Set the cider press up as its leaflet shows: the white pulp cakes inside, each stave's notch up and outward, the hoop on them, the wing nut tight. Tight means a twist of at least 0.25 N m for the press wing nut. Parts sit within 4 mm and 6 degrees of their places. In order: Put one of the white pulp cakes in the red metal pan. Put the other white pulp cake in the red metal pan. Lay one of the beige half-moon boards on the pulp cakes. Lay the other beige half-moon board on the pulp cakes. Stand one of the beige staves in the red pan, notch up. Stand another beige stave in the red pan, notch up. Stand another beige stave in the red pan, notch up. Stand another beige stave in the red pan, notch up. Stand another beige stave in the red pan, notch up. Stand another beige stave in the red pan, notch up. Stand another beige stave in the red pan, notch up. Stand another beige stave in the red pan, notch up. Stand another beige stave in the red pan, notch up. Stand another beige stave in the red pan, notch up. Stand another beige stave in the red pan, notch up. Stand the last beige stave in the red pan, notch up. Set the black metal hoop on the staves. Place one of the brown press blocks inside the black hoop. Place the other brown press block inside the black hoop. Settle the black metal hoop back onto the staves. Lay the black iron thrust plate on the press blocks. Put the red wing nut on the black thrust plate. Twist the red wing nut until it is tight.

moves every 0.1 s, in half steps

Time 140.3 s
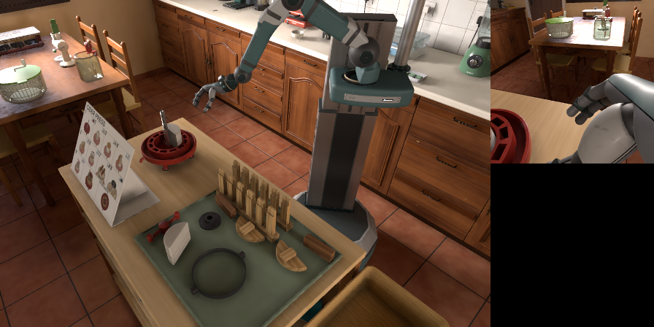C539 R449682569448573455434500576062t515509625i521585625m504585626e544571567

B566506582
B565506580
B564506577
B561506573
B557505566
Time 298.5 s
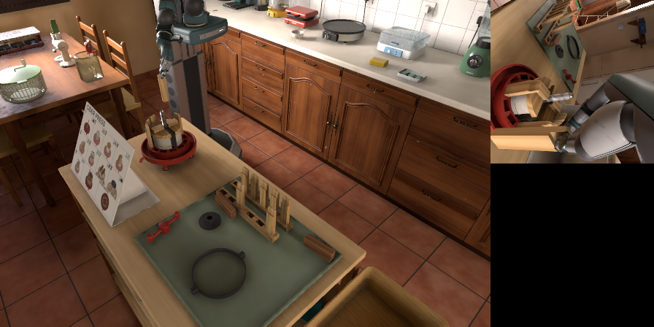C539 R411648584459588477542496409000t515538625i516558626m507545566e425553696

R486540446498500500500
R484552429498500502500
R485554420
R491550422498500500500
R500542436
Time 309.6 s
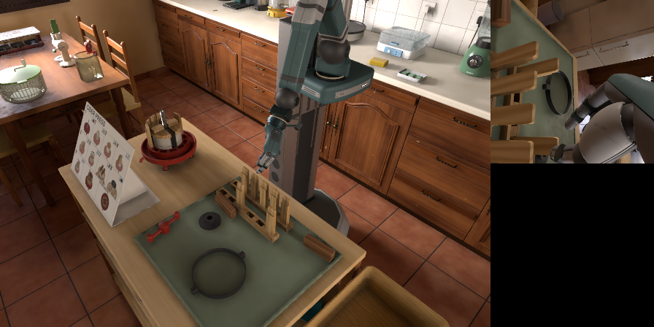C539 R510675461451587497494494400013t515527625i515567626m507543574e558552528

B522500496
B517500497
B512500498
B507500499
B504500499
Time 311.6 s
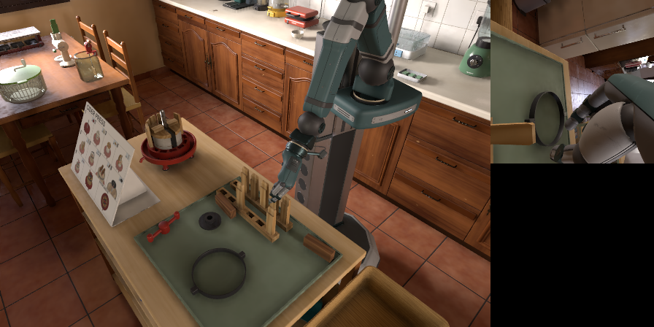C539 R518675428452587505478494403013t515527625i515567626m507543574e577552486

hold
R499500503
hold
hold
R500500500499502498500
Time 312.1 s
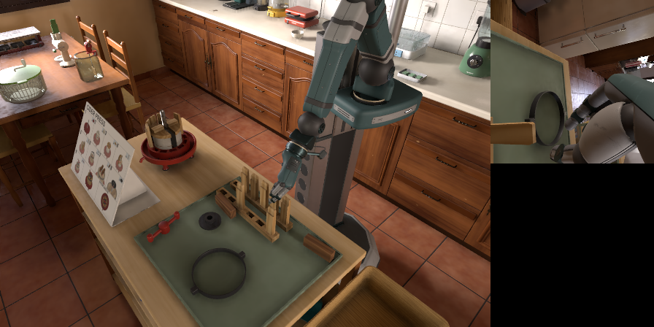C539 R518675428452587505478494403013t515527625i515567626m507543574e577552486

R495500503496512488500
R487500506495524476500
R479500512490544458500
R470500517486564444500
R466502521485578438500
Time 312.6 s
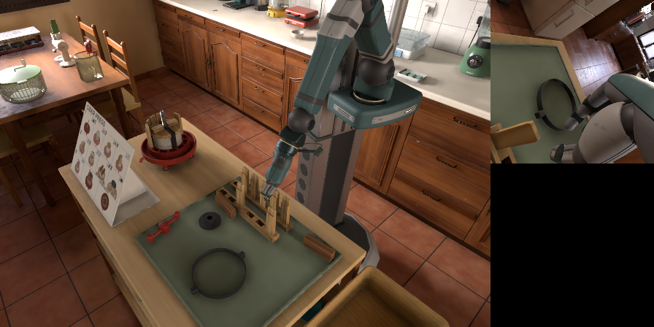C539 R516675430476597509453496412013t515527625i515567626m507543574e574552488

R465504524488584439500
R466504526491590442500
R468504529493592445500
R469506531498594450500
R470508530501596453500
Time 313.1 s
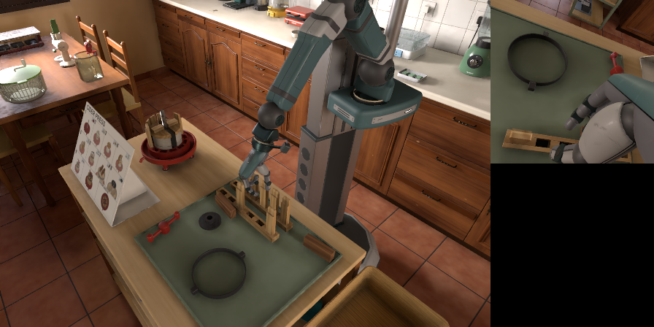C539 R509677437538592490408535482013t515527625i515567626m507543574e566557489

R473506531506598457500
R476506532510598462500
R477506531514596464500
R481506529520594468500
R482506527525594470500
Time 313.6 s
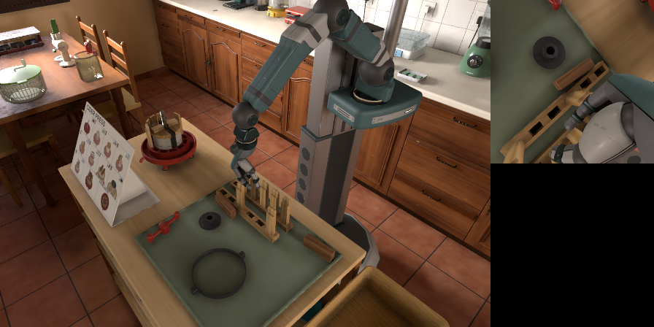C539 R503678444544579458448561560013t515527625i515567626m507543574e557565489

R484506526531594473500
R485504523536592478500
R486502520541588480500
R487502520547584481500
R486504518551582486500
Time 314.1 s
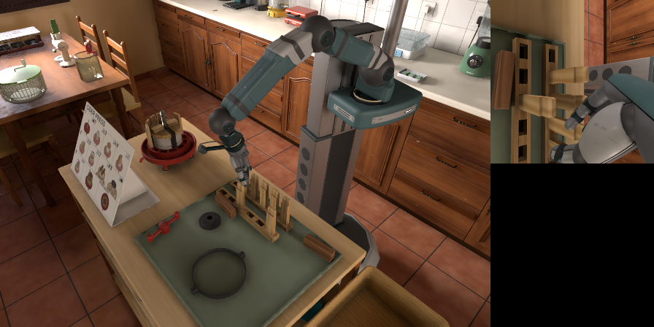C539 R497679451523588458528535589013t515527625i515567626m507543574e548579486

R486504516555576489500
R487504515554566491500
R490504512543550497500
R493504508530532498500
R497502504515516499500
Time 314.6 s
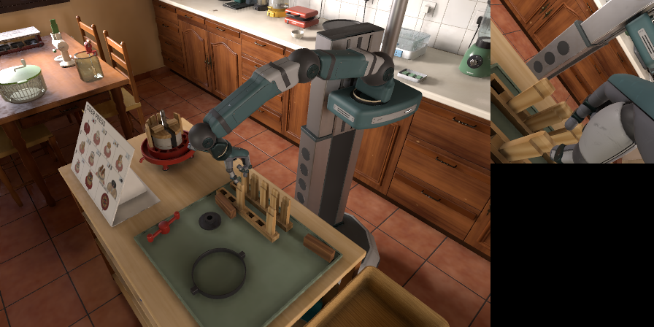C539 R494680456513599490574497567013t515527625i515567626m507543574e541599482

hold
hold
hold
R499516498
R497532499
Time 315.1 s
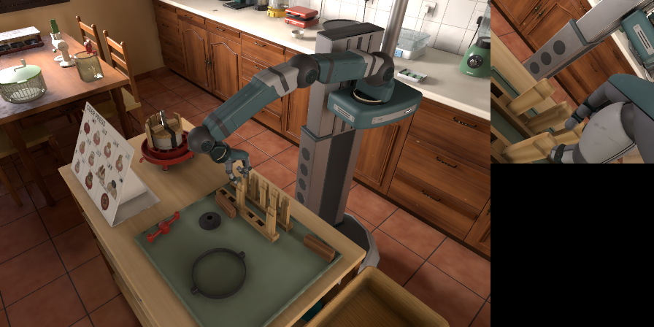C539 R493682456513599491575496566013t515527625i515567626m507543574e541602482

R497538499
R499536498
R500522500500500500500
hold
hold
Rt500508500i500495500
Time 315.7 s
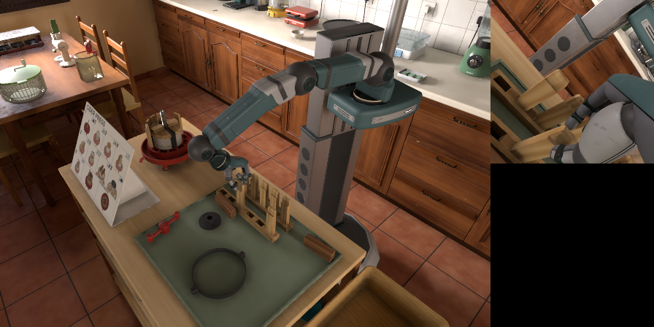C539 R493688456513599491575496566013t515527625i515567626m507543574e540607481

hold
Rt500507500i500494500
Rt500507500i501494500
Rt500506500i501494500
Rt500506500i501494500
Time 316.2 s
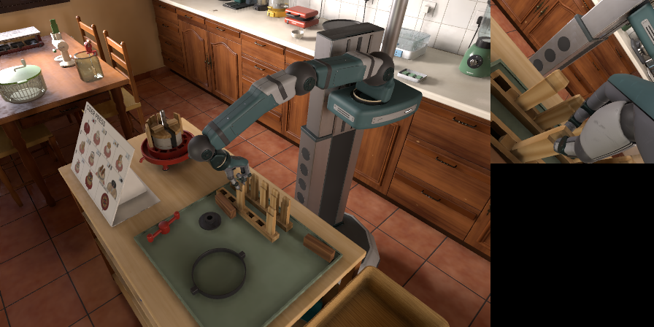C539 R493688456513599491575496566000t515537625i516559626m507543574e540607481

Rt500503499i500497499
Rt501507497i501494497m500500498
Rm500500497
Rt500509497i501492498m500500497
Rt500508498m500500497
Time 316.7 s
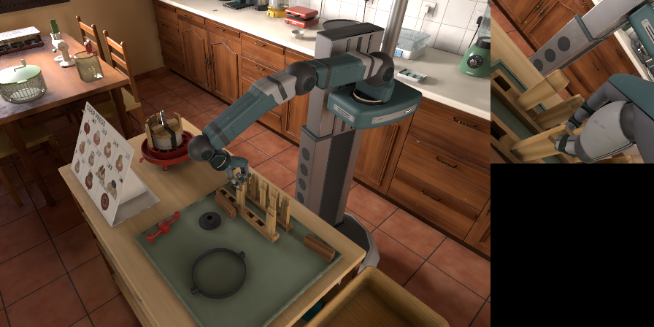C539 R493688456513599491575496566000t515538625i516558625m507543571e540607481

hold
Rt501508498m500500497
R502498499
R502490499
R500476500m500501498
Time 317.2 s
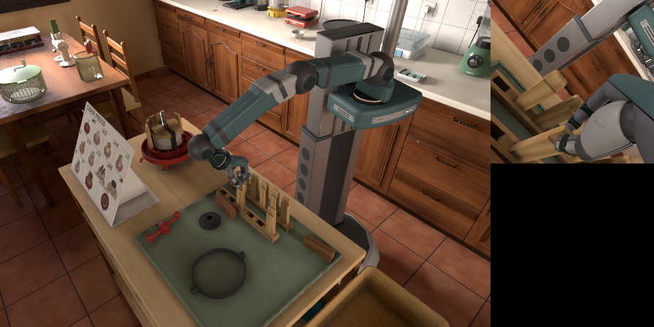C539 R493687456513599491575496566000t515538625i516558626m507544568e540606481

R502456499494494501500
R504438496485484501500
R509424491470466502500
R513416485455448504500
R514410480446432509500
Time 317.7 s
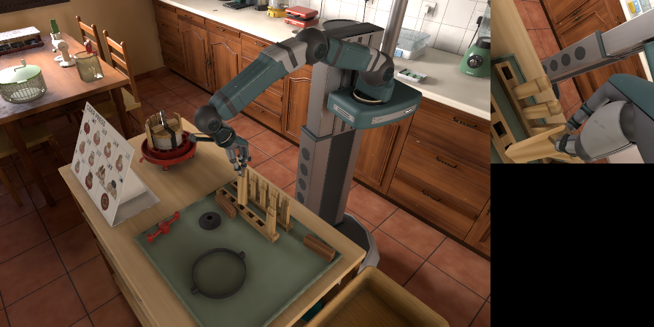C539 R495668452516594469551519584000t515538625i516558626m507545566e546584484

R515408477444420512500
R517412476448412517500
R516424474453410519500
R515444472460408522500
R517466471466406526500
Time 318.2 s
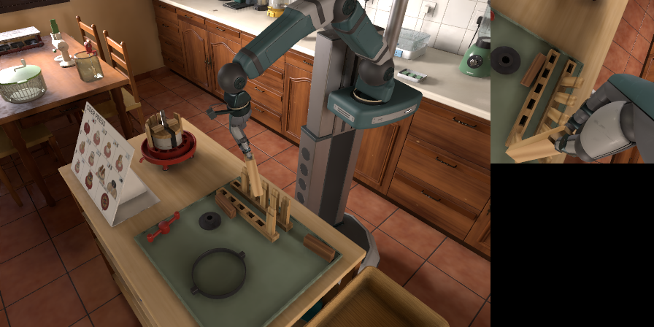C539 R501648444537580453471559576000t515538625i516558626m507545566e562558492

R517484471472406529500
R517494471477406531500
R518498469482406536500
R520498468486406540500
R524496468492406542500
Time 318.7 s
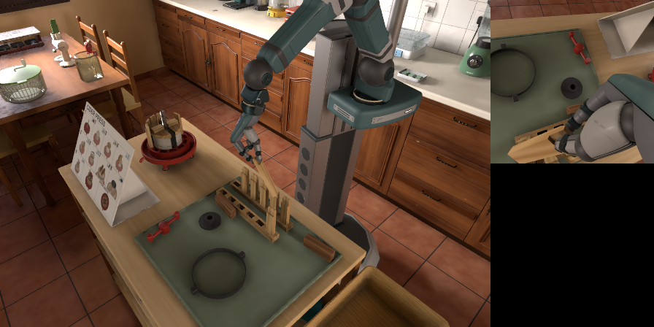C539 R506647437543587477411546508000t515538625i516558626m507545566e573549496

R527496469495408545500
R529498468500408549500
R530498470503410552500
R531498472506416553500
R530500474508426552500
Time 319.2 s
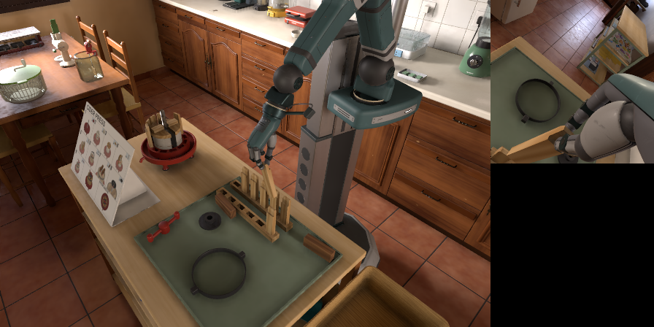C539 R512646430504600503425505434000t515538625i516558626m507545566e583544498

R524502481507446541500
R518500487504466527500
R509500491503482514500
hold
hold
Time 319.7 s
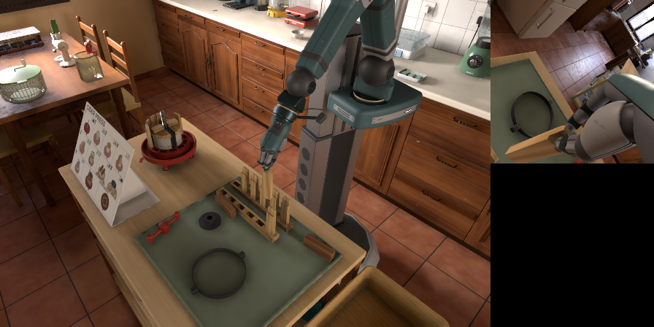C539 R514646428485599505442495419000t515538625i516558626m507545566e587542499

hold
B500500500
B498500501
B493500502
B488500502
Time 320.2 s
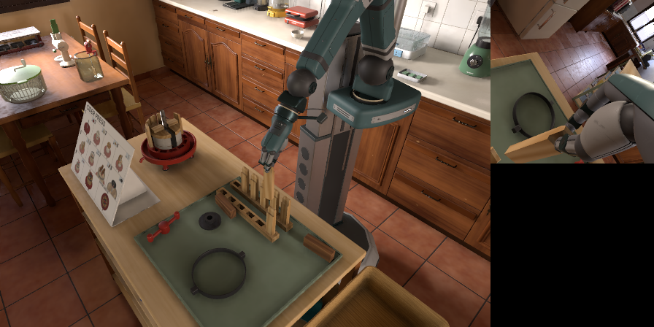C539 R515647428485599505443495418000t515538625i516558626m507545566e587542500

B483500501
B479500502
B474500502
B469500503
B464501503
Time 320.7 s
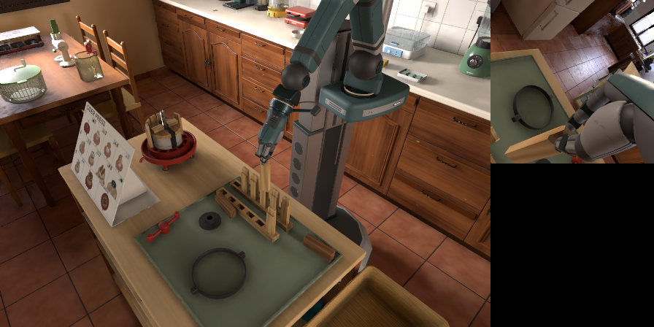C539 R512646438485599504445495416000t515538625i516558626m507545566e582542511

B460501505
B457501508
B453501511
B449501513
B445500515
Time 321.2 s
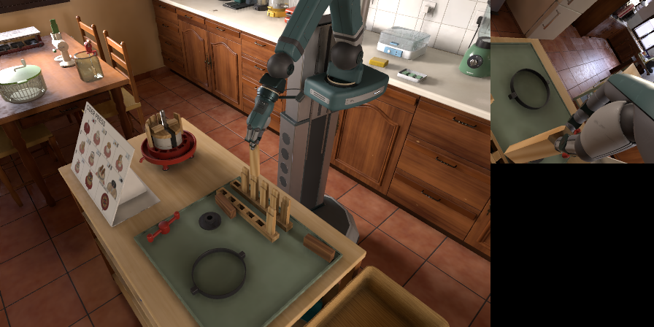C539 R505646457485599504449495414000t515538625i516558626m507545566e572542532

B442500517
B439500518
B437500519
B434500521
R501500502 B432500522
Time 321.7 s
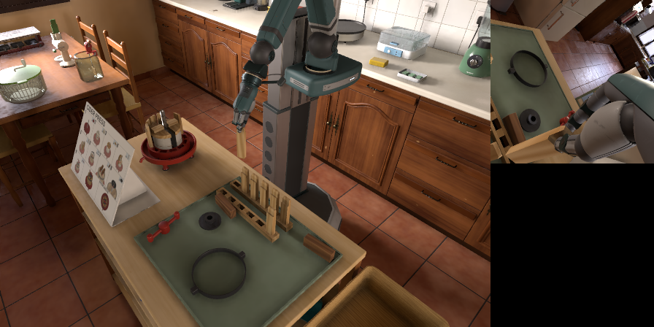C539 R494646481484599503455495411000t515538625i516558626m507545566e557542560

B430499524
B428499525
B427499523
B427499523
B426499524
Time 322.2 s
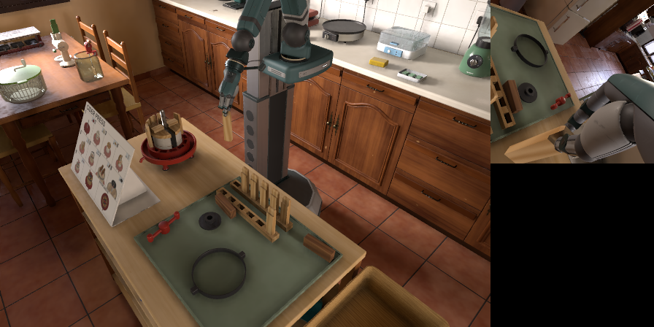C539 R482647507484599501463495407000t515538625i516558626m507545566e537542590

B426499523
B426499523
B427498523
B427498523
B428499521
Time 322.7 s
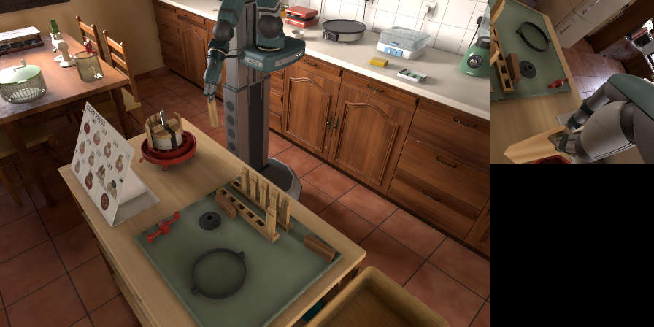C539 R466647532484599500471495404000t515538625i516558626m507545566e514542620

Rt502508498 B430499520
B432499522
B434498521
B436499520
B438499517
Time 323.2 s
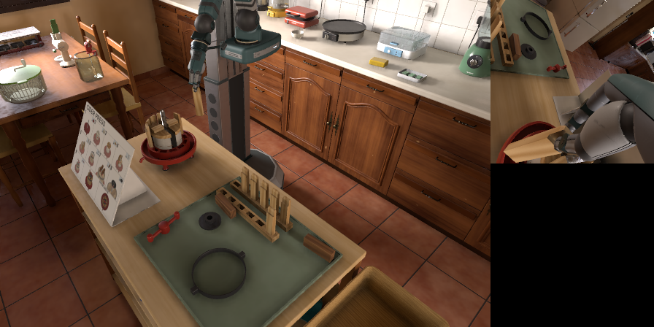C539 R450646554484599499479495402000t515538625i516558626m507545566e490542646

B441499518
B445499518
B448499516
B452499514
B455499513
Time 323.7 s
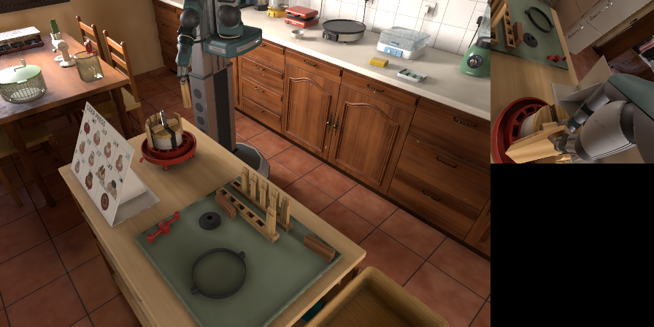C539 R436646570484599498485495401000t515538625i516558626m507545566e470542665

B459499511
B464499510
B469499508
R500500498 B473500507
B478500505
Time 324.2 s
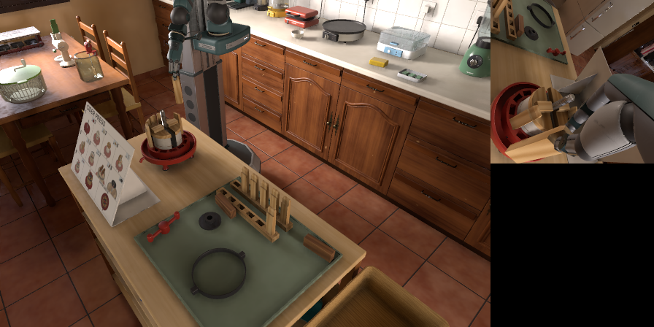C539 R426646579484599497488495401000t515538625i516558626m507545566e456542676

B483500506
B487500505
B492500503
hold
hold
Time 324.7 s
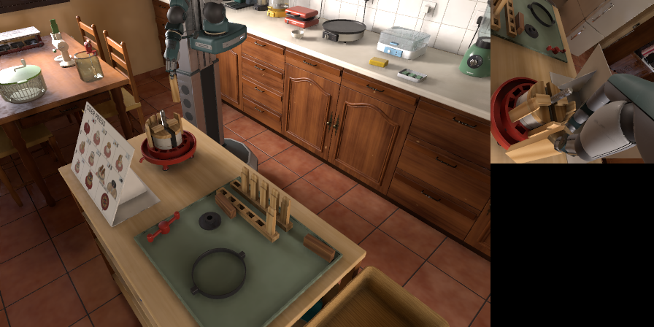C539 R424646582485599497489495401000t515538625i516558626m507545566e452542680

hold
R495514486
R488532469
R483552447498502500500
R480566433
